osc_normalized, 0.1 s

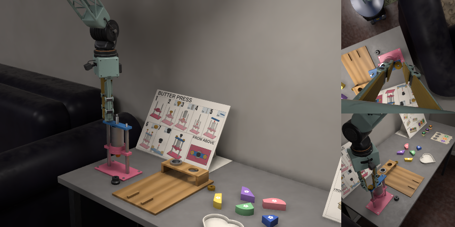R 878 151 1020, 0 -1 -100, 48 88 0, 37. Camera -228 -1145 1539, 72 62 -29, 66 -75 1

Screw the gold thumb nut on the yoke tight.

[0.000, 0.000, 0.000, 0.001, -0.001, 0.241, 0.58]
